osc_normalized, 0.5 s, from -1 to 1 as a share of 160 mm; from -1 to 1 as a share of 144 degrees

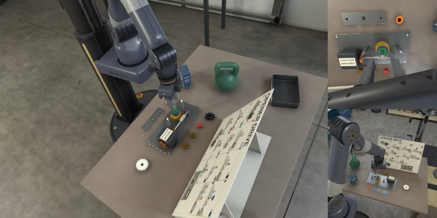R 400 -205 855, 0 -1 -100, -15 99 -1, 36. Base. Camera 754 -677 1541, -42 48 -77, 86 48 -17

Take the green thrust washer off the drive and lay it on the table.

[-0.001, 0.002, -0.183, 0.000, 0.001, -0.084, 0.35, 0.000, 0.000, 0.000]
